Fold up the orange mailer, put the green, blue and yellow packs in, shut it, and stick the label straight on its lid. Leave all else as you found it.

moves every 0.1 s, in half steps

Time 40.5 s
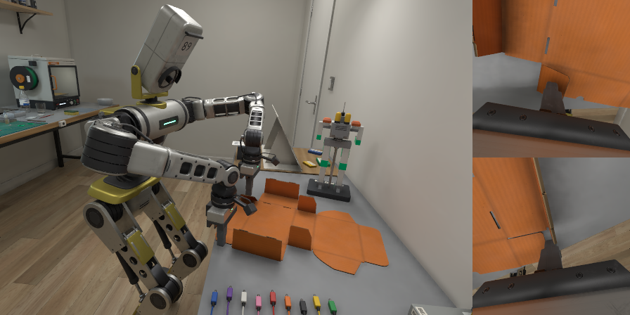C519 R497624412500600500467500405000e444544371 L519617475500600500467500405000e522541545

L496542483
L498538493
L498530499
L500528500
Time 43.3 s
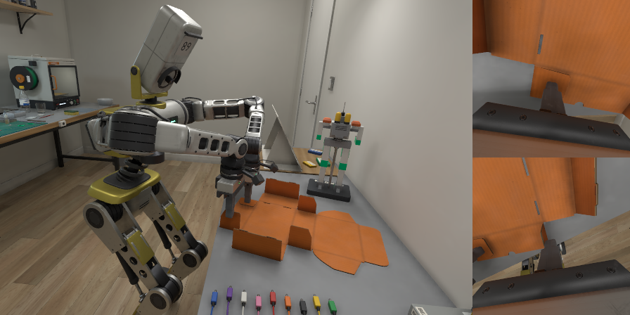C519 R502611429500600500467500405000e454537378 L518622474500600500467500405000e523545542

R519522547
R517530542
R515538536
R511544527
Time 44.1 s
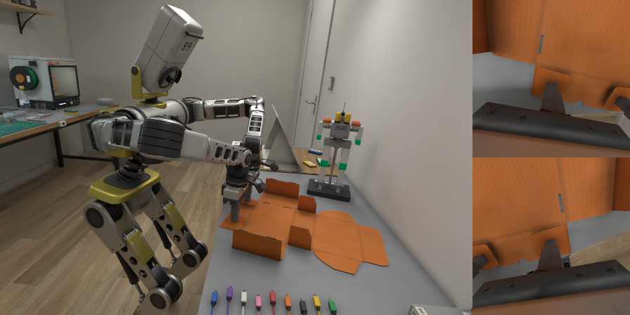C519 R506620439500600500467500405000e464541386 L518620474500600500467500406000e523544542

R496438486 L506438515
R491434477 L507432524e491460529
R488438467 L510436532e489462538
R486444463498500499510 L512444536500500497510
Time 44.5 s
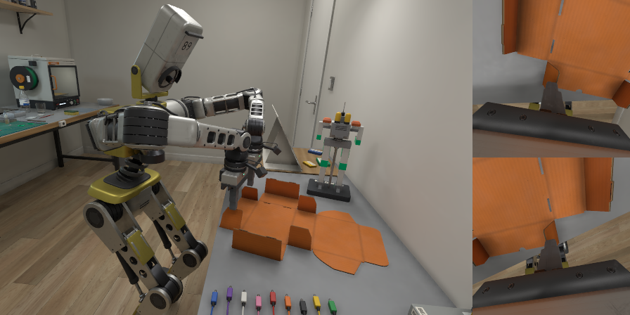C519 R504606433500600500467500405000e458535382 L520606480500600500467500405000e521537549

R487460479496500489509 L502460525498500490509
R488478495492500478517 L494478511494500479513
R497492497488500464500e477478494 L499492502488500464500
R508498494484500453528 L509498502484498450530
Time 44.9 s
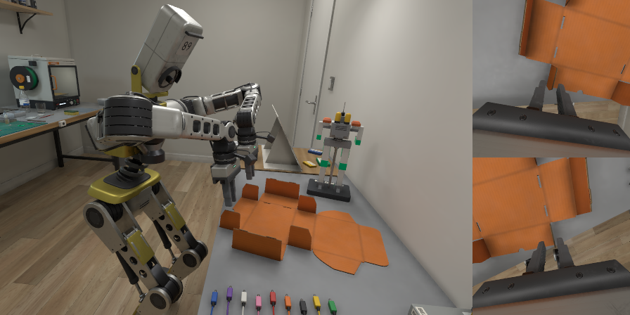C519 R503601431521597493467500405036e451530378 L520601482521597493467500405036e519532555

R511500493482500449500 L513500500482500449500
R509500495483500452508 L513500497483500452508
R510500498486500460500 L510500498486500460500
R507500498490500471500 L507498498490500471500
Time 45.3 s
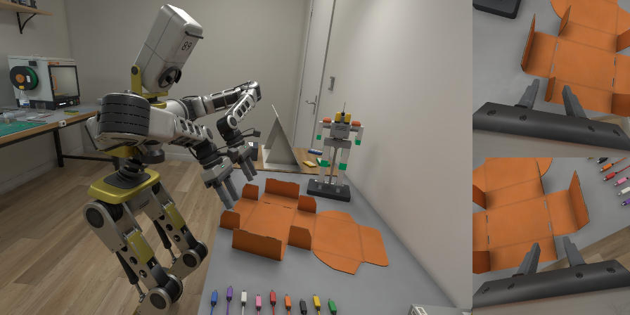C519 R505601430552584482467500405046e450529378 L523601482552584482468500405046e518530555

R504500498496500483500 L504500498494500485500
hold
L500502500501500498500
R500500500
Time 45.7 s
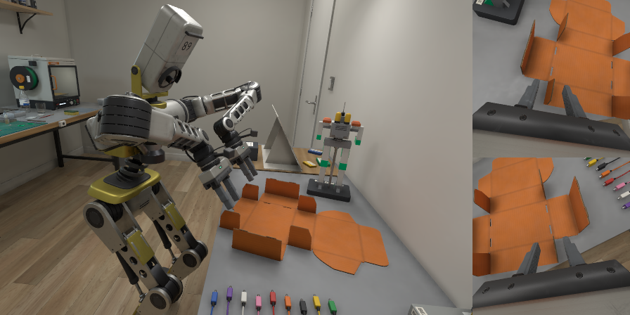C519 R505601430556581481467500405046e450530377 L523601482556581481468500405046e518531554

hold
R500506500500500500497 L500506500500500500497
R503538500 L503538500e508516491
R503572500 L506572499500500500495e516538484
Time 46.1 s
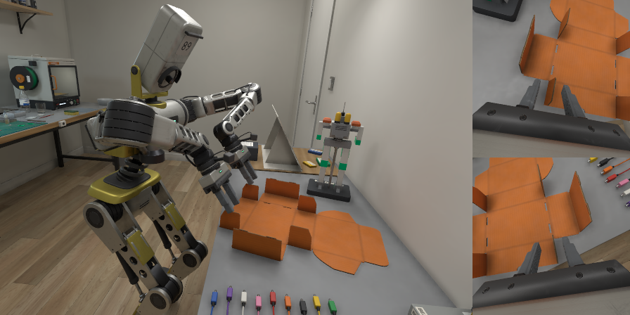C519 R505607430555581481467500406043e451532378 L523607482556581481468500405040e519532553

R503588500500500500497 L506588499e518552481
R503582500500500500460 L503582500500502500460e514552483
R502550501500500500460 L500550500e507532488
R500516500 L500516500
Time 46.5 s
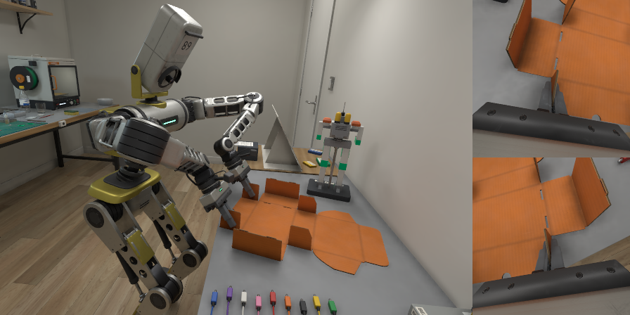C519 R506619430556581480467500406002e457542379 L524619481556580481467500406002e522542549

R497510500
R497510500502500504500 L499510502502500504500
R498508499504500517500 L502508501504500517500
R503506497510500532500 L504504501510500532500
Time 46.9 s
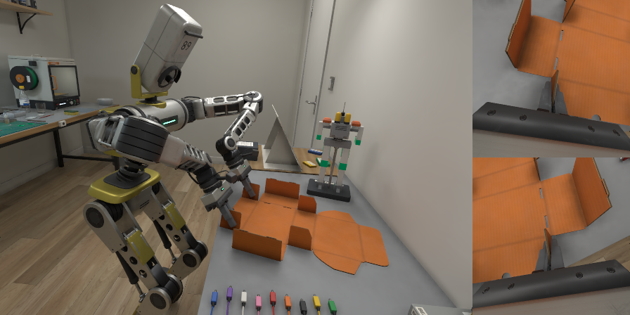C519 R506619430550585482467500405002e457541379 L524619481550585482467500406002e522541550

R507504495516502550500e491494495 L508504499519500549500e498500522
R508502494520502563500e498524493 L511502499523498563500
R511504493524502572500e516532506 L514502499525498573500
R512504492526502576500e538526526 L515504497527498574500
